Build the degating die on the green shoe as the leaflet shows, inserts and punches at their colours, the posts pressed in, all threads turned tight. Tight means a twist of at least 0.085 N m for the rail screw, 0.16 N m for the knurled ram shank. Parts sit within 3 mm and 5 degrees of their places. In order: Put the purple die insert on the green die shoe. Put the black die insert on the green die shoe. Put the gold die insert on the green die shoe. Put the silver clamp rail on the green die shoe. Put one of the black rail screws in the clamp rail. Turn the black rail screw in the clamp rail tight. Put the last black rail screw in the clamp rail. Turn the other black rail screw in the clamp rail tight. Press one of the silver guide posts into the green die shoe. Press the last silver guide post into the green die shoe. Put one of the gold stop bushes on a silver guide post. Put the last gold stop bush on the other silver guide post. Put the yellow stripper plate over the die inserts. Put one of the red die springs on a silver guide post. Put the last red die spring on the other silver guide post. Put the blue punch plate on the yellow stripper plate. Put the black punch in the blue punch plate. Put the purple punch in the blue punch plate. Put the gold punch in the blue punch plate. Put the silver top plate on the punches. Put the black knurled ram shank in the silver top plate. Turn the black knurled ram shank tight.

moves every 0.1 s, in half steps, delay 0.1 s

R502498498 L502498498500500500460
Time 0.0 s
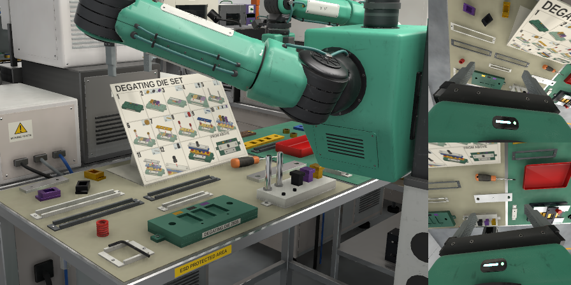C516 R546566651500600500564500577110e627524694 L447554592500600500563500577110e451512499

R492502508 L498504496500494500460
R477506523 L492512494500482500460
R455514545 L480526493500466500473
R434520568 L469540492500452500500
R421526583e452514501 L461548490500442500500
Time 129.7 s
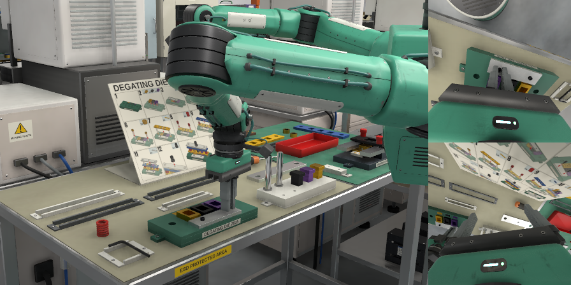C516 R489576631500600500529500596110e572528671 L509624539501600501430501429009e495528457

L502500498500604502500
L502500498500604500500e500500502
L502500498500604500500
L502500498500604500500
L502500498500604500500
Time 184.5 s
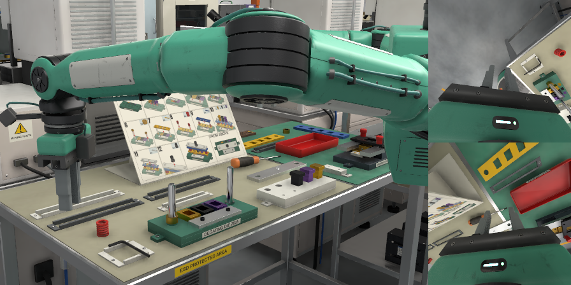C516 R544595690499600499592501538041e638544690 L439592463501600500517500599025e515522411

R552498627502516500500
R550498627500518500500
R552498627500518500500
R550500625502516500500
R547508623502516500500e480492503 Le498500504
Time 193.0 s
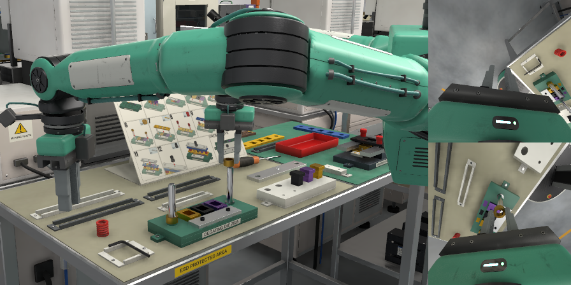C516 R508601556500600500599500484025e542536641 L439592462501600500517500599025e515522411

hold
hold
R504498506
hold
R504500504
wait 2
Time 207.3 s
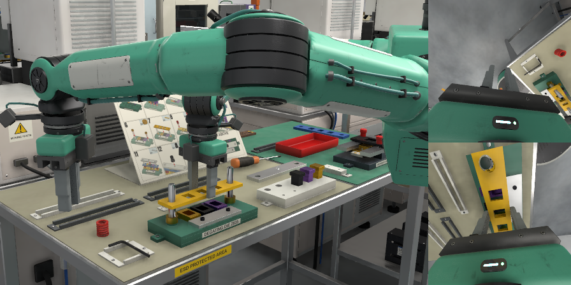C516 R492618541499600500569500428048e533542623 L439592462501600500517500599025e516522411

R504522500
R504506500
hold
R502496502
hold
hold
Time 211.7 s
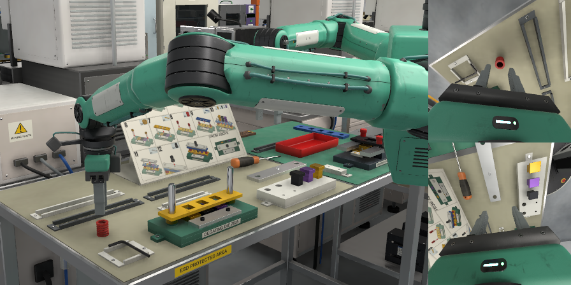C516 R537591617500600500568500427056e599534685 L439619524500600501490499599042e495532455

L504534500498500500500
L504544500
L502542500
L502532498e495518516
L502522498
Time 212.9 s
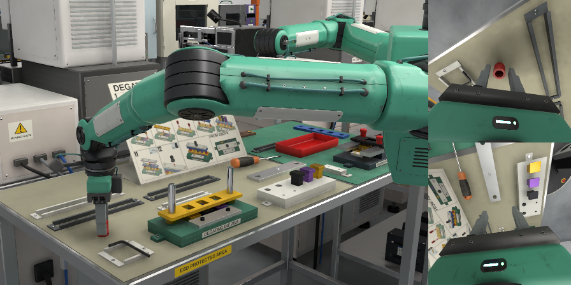C516 R537591617500600500568500427056e599534685 L439631525500600500490500599042e494538458

L502498498
hold
L502496498
L502478498
L502456498
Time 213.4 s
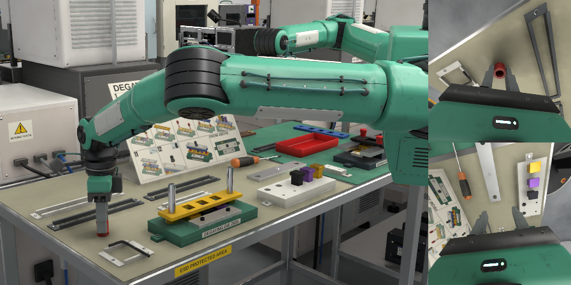C516 R537591617500600500568500427056e599534685 L439630524500600499490500599026e494538458

R504498498 L502436500
L502426498
L502422498
L502424498
L504424500e506464502
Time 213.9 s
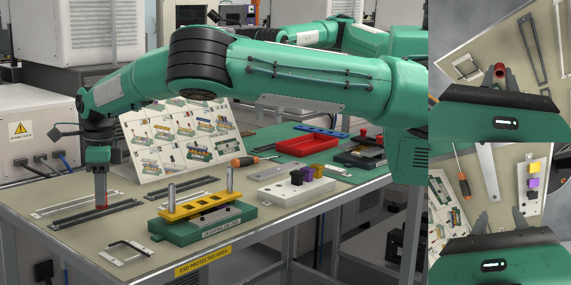C516 R537591617500600500568500427056e599534685 L439612524499600500490500599026e495530455

L512426499500498498500e508462500
L544438499500490500500e513462481
L580456501502484500500e518460465
L606476502502480500500
L620490501502478498500
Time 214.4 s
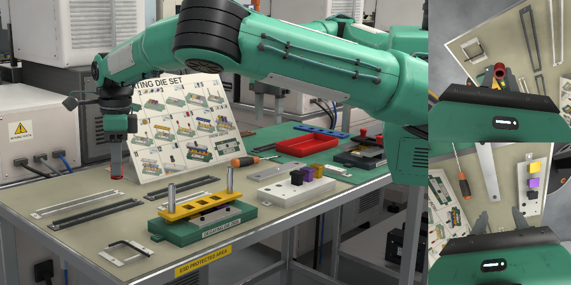C516 R537591617500600500568500427056e599534685 L451597525499600500482500598026e499518449

L618500501500478498500
L604502502500480498500e515478479
L574504502500486500500e509484489
L542506500502492500500e504494496
L518510499
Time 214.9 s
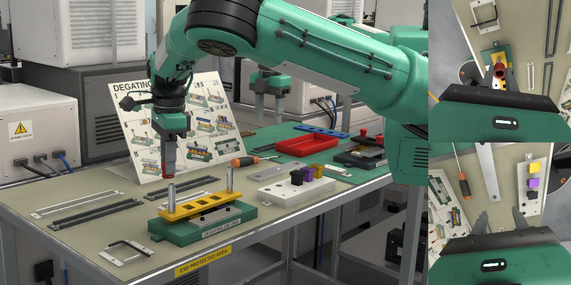C516 R537591617500600500568500427056e599534685 L477597525499600500466499594026e504511441

L506510500500498498500
L502506498
hold
hold
hold
L502506502
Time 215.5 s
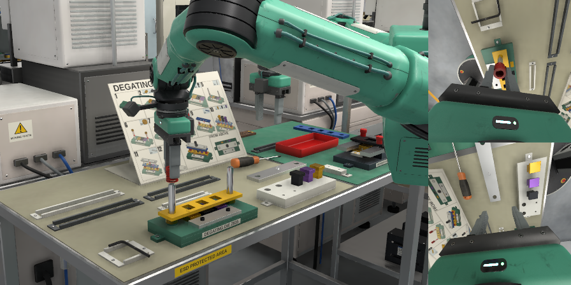C516 R537591617500600500568500427056e599534685 L478599525500600500464500593026e503511441

L500514502
L500520500
L502522500
L502534500
L502546498
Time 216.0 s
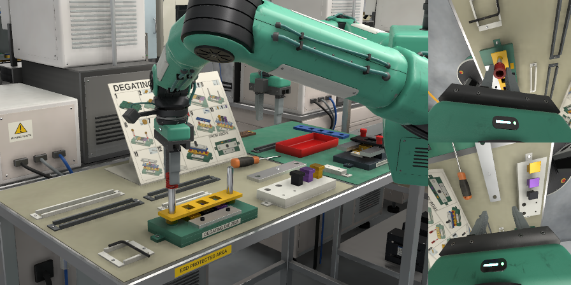C516 R537591617500600500568500427056e599534685 L478603525500600500464500593026e502513442

L502554498
L502552498
L502540498e491516515
L502522500e495508510
L502508500
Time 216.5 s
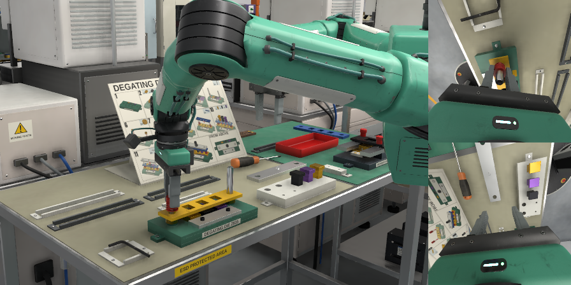C516 R537591617500600500568500427056e599534685 L478616525501600500464500593026e500520444

hold
hold
R515498511500498500485 L502498498500500500510
R532498528 L502496498
R555498551500498500500 L502480500
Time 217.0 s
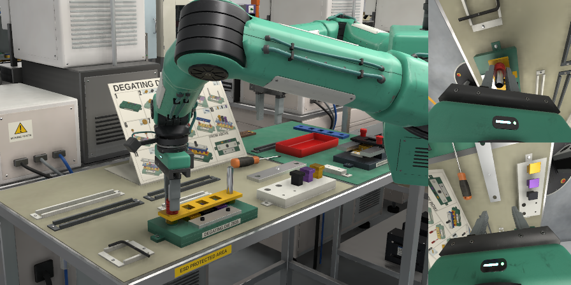C516 R538591617500600500569500428045e601534686 L478618525500600500464500593032e499520445

R574498568e611516521 L504460500
R587498577500498500500 L506442496
R591498581500496500500 L505432490
R591498583 L507428476
R589498581502496498500 L512430461e527468456
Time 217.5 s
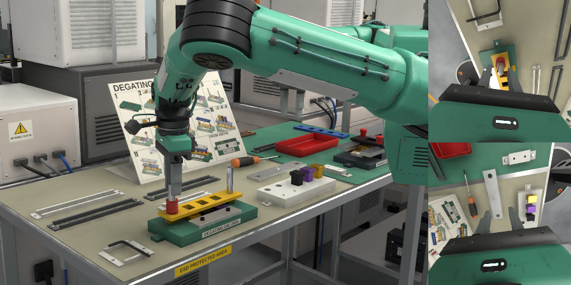C516 R558591636499600500571500429041e633540690 L478606524500600500464500593036e502515441

R589498581502496498500 L520440439e536474438
R591496583502496500500 L525452420e543486421
R591496583 L530470404e549500409
R589496583500496498500e609542445 L534484394e554526395
R589498581500496498500e601524442 L537494388e560548390
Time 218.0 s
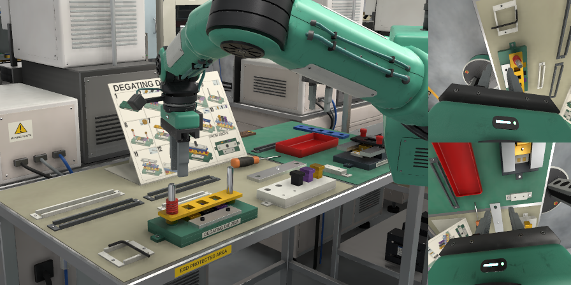C516 R582591658499600500573501431041e671552680 L484592507500600501464499593036e513510422

R589500581e595494438 L535500388
R589498583502498500500e586466437 L534500392
R589496585502496500500e575468439 L532500404e569560416
R589498587502496500500e561476444 L526500428
R587500585502496500500e551470449 L515502453
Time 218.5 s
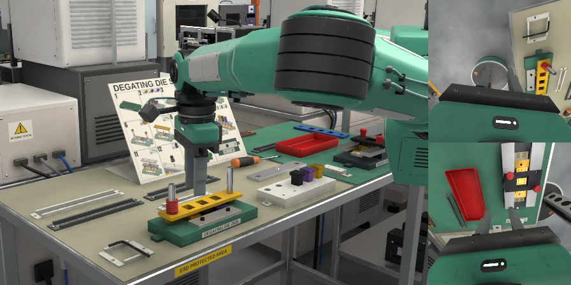C516 R607591680499600500575500434041e697551662 L492591479499600501465499593036e531524394

R589500585e538472458 L507500478
R589504585500496498500e528490466
R585518579e522504473
R576534572502498500500e517504477
R564554558502498500500e511508485 Le498496502
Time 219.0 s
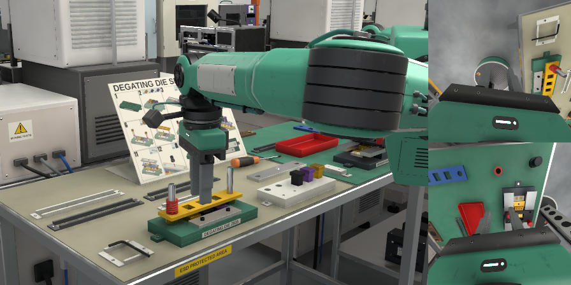C516 R631593702500600499577500436041e707547651 L494591472500600500464499593036e536528390

R549572545e504510494
R532582530e500516498
R519582519e498516500 Le498502502
R508566508e498512502
R504546502
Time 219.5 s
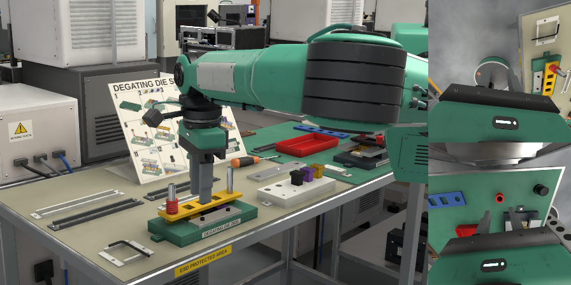C516 R643612714500600500578500437041e708550649 L494591473500600500464500593036e536527390

R502520498
hold
hold
hold
R502514500
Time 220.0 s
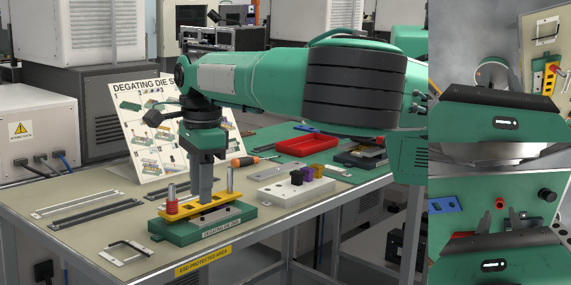C516 R644618714500600500578500437041e708551649 L494591473500600500464500593036e536528390

R504534502
R504544502e498512502
R504544500e496518502
R502534500
R502524500
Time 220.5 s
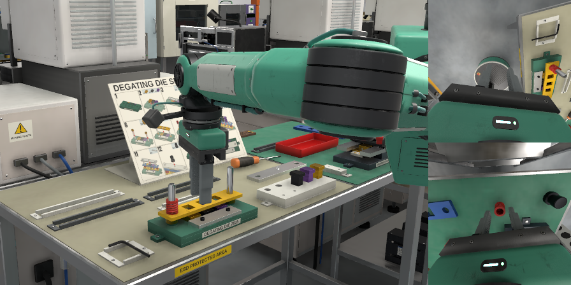C516 R644627714500600500578500437041e708554650 L494591473500600500464500593036e536527390

R500512498
hold
hold
R502498498
R502498498500500502460
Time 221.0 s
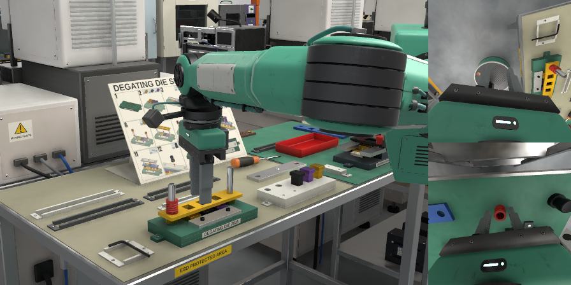C516 R644631714500600500578500437041e707554650 L494591473500600500464500593036e536527390

hold
hold
hold
R502494500
R502478500
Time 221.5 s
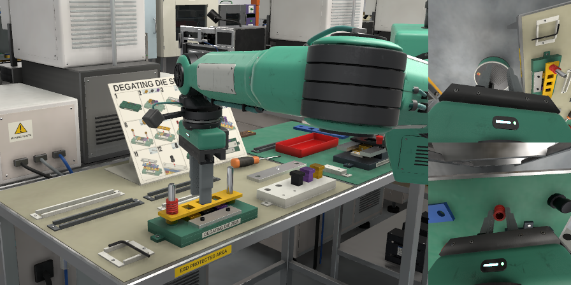C516 R644631714500600500578500437026e707554650 L494591473500600500464500593036e536527390

R502460498
R502442496e506492494
R502432496e506492494
R502428498e504488496
R502428498e502484498 Le500504500
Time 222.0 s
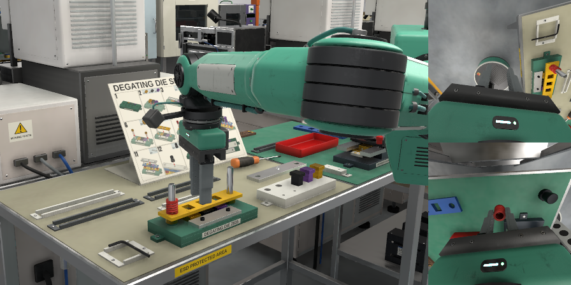C516 R644617714499600500578501437026e709552649 L494591473500600500464500593036e536528390

R502428498e502486498
R498430494e500488500 Le500504500
R481436479500498500500e500486502
R459448458500496500500e498490504
R436466438500496500500e493494510
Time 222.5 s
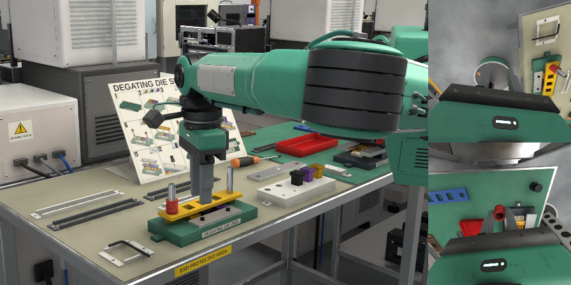C516 R641599711500600500578501438026e709548648 L494592473500600500464500593036e536528390

R421486423500496500500e485498519
R415496415500496500500e478500527
R413498413498496500500e474498534
R413500413498496500500e464498542
R413500413500496502500e457498547
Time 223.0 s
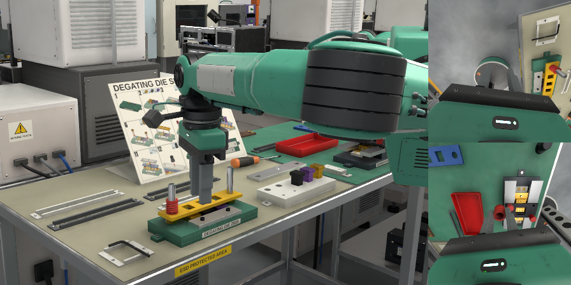C516 R619596691500600501581500441026e705547654 L494591472500600500464500593036e536528390

R413500413500496502500e447502553
R413498413498496502500e435500560
R413498411498494500500e424500567
R415500411e410498569
R416500409500496500500e398496568
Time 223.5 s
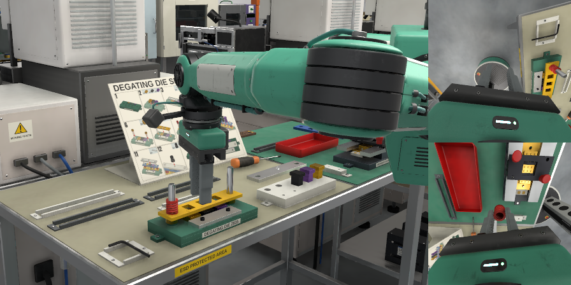C516 R594596667500600501583500444026e689547669 L494591472500600500464500593036e536528390

R418498409500494502500e386496563
R420498407
R420498407498496502500
R422498404498494500500
R422498404
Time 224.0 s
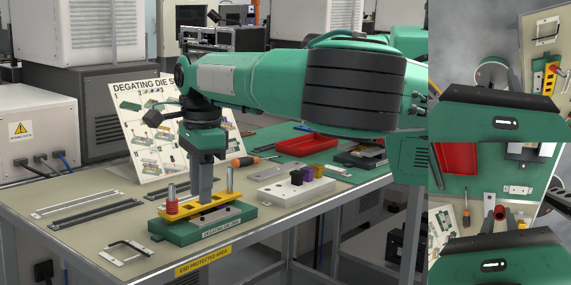C516 R571596642499600500585501448026e656546686 L494591472500600500464500593036e536528390

R426498402500496502500
R428498400500496502500e336494500 Le498498502
R430498400500494502500e337492486
R430498400e342494471
R432498398498496500500e349496461
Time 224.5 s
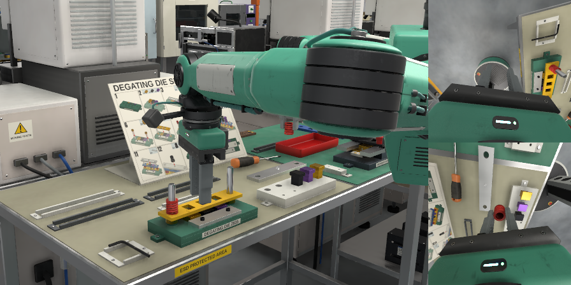C516 R550596616499600501588501452026e612545689 L494591472500600500464500593036e536528389

R434498398498494500500e354496445
R434498396 L502498500
R436498396500496502500
R436496396500496502500
R436498398500496502500
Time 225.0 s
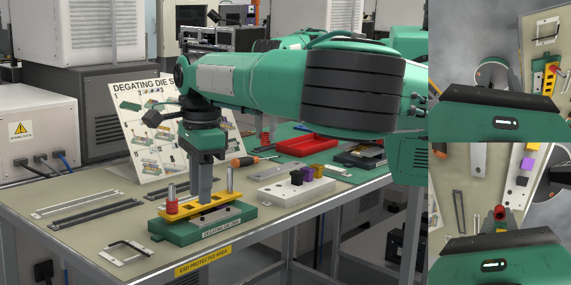C516 R531596588499600501589501455026e573544674 L494592472500600500464500593036e536528389

R436498398498494502500e404498409
R436498400498494500500e414496407
R443498409e429500412
R451500423498496502500e445498423
R469502450e467504450
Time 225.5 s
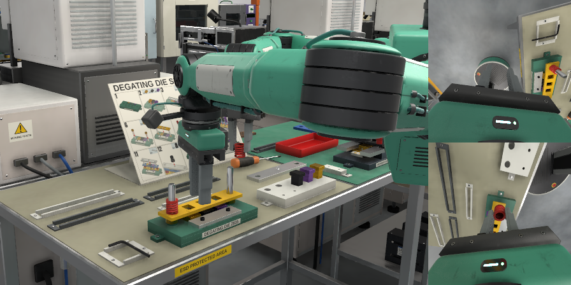C516 R513596561500600501591500459026e547544649 L494592472500600500464500593036e536528389

R484506475e482510471
R494508494e493508488
R500510502
hold
hold
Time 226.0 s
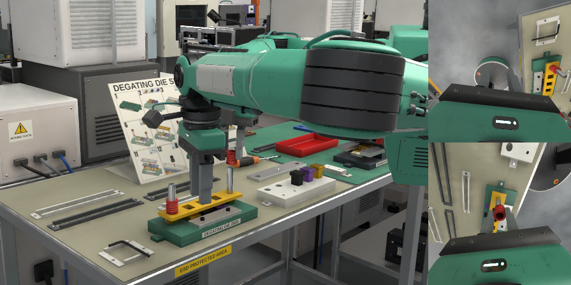C516 R510599556499600500591501460026e542545642 L494592472500600500464500593036e536528389

hold
R502498502
hold
hold
R502498504
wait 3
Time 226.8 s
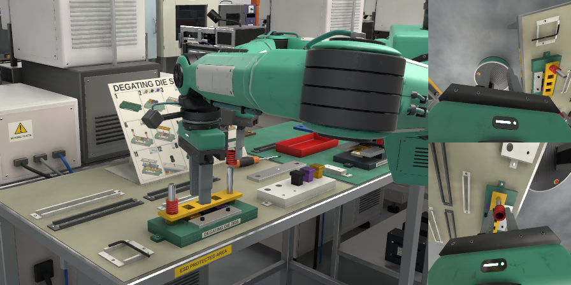C516 R509599556499600500591501460026e542545643 L494592472500600500464500593036e536528389

R500506504
R498514506
R500518506
R502522504
R502532502
R502544502
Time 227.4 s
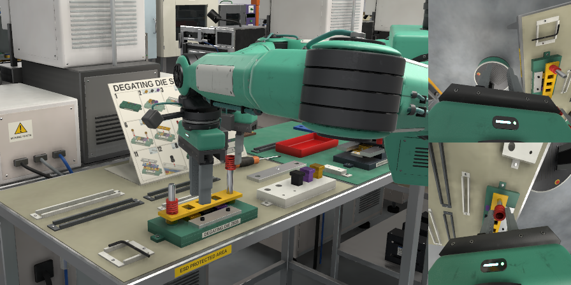C516 R509603557499600500592501460026e542547643 L494592472500600500464500593036e536528389

R502554502
R502554502
R502542502
R502526502
R502510502
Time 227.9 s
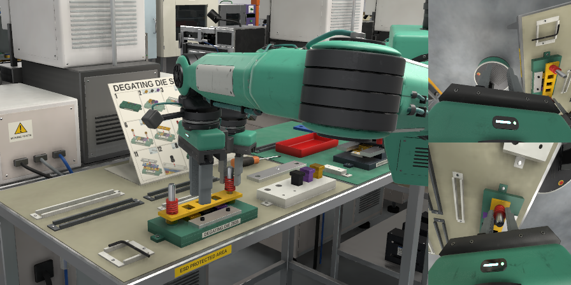C516 R509616557499600500592501460026e543554643 L494592472500600500464500593036e536528389

hold
hold
R504498502500500498510
hold
hold
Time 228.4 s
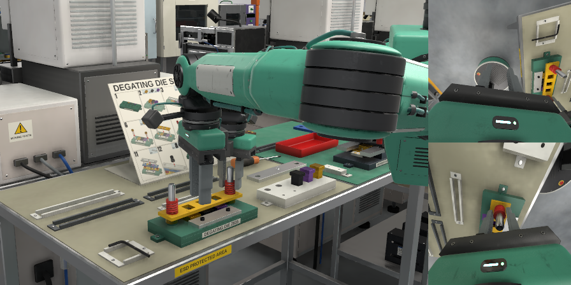C516 R509618557500600500592500460036e543555643 L494592472500600500464500593036e536528389

hold
R502490504
R505474510500502502500
R516466531500508502526
R528468558500516500500
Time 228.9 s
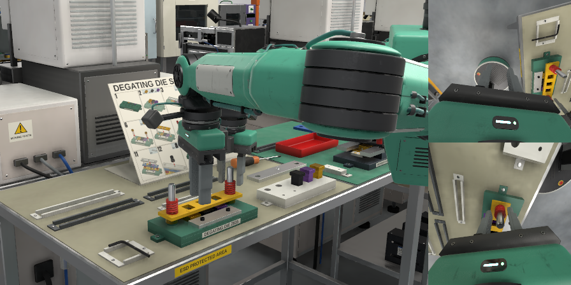C516 R510614558499600500591501458036e543554644 L494592472500600500464500593036e536528389

R539476580500522500500
R544486594500526500500
R546494599500526498500e575494582
R548498603500528498500e585494581
R550498605500530500500e597494582
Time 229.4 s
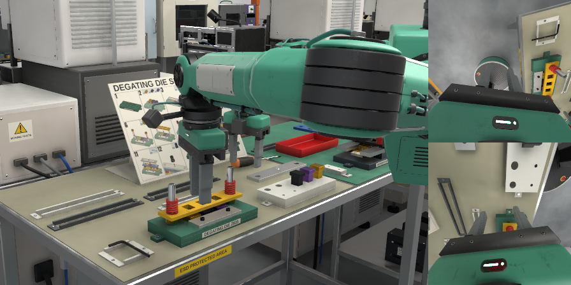C516 R521610582499600500580500439062e559551663 L494591472500600500464500593036e536528389

R550500605500528500500e600496572
R550498605500528498500
R550498605500530498500
R550498607502530500500
R548500605502528500500
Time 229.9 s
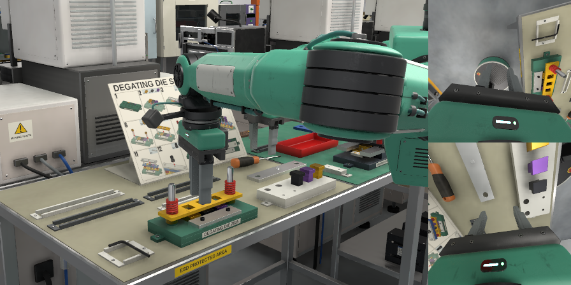C516 R534610610500600499560500420062e588550682 L494591472500600500464499593036e536528389

R548500605500528500500
R548498605500528500500e622492525
R548498605500528498500e615490515
R548498603502530498500e611490509
R550498603502530500500
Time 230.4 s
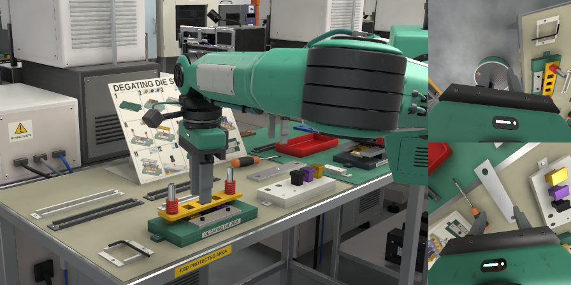C516 R548610639500600499536499407062e622548690 L494591472500600500464500593036e536528389

R550498605500528500500
R548498603500528500500
R548498603502528500500
R548500605502528500500
R548500605500530498500
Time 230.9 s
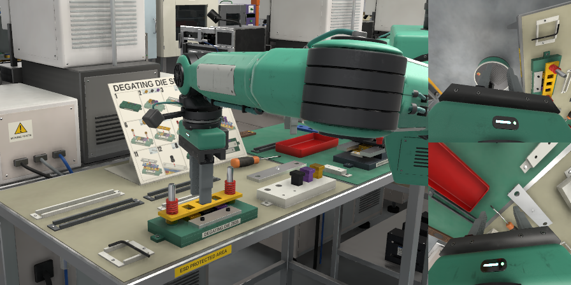C516 R561610668500600500510500400062e650547688 L494591472500600500464500593036e536528389

R548498603500530498500
R548496603502528500500e549498485
R550498603502528500500e541502488
R548498603502528500500e531502490
R548498605502530500500e523500491
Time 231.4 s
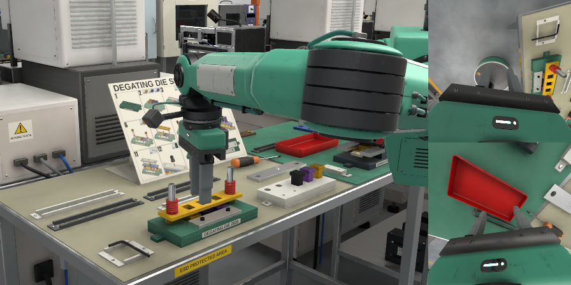C516 R575610696500600499482499402062e665546683 L494591472500600500464500593036e536528389

R548498603500530500500e516500493
R548498603500528500500e510500495
R548498603502528500500e502500500
R548498603502528500500e496500502
R548498601502528500500e488500505
